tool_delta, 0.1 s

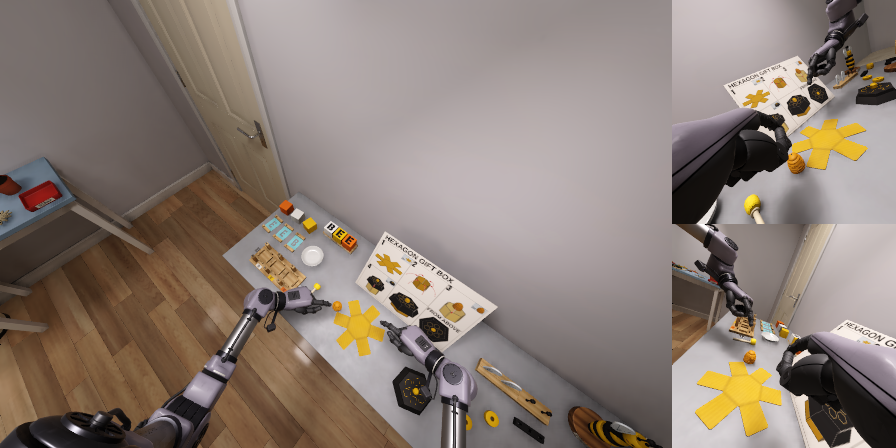R 196 859 65, -37 91 17, -42 -33 84, 0, tips 32 78 94, 26 110 121, 5 40 64, -11 38 59, -27 36 55. L -83 889 166, 40 91 -11, -87 34 -36, 0, tips 33 -78 95, 26 -110 121, 5 -40 64, -11 -37 59, -27 -36 55. Base. Camera 996, 0 85 52, 100 0 0

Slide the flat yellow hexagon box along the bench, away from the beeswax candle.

R498494513t501500500i500500500m500500500r500499500l500500500 L505498513500500500500t500500500i500500500m500500500r500500500l500500500 B500500500
